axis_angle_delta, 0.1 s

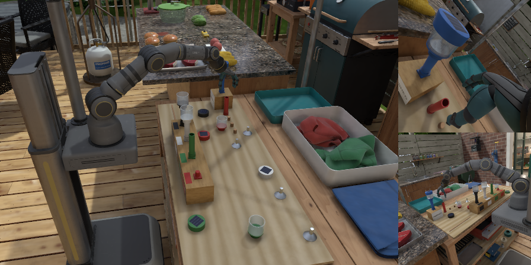R 640 258 175, -1 0 -100, 97 24 -1, 64, tips 13 1 104, 20 78 105, 6 78 106. Base. Camera 220 -1162 872, 16 82 -55, 98 -19 0

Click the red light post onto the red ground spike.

position: 0.5 0.6 -3.5; rotation: -0.10 -0.95 0.31 0.4; gripper: 6.5; thumb: 0.0 0.0 0.0; index: 0.0 0.0 0.0; middle: 0.0 -0.1 0.0
base: 0.0 0.0 0.0
